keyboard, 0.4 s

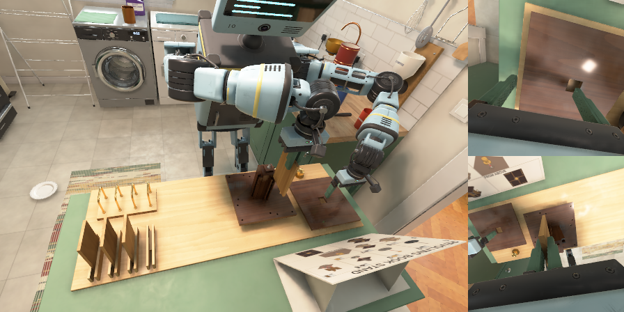R 221 437 432, 0 100 0, -97 0 -25, 7. L 518 677 534, 0 100 0, -97 0 -25, 104. Base. Camera 749, 9 70 71, 99 -13 0

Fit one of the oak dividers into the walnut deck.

R> a1 f9 x7
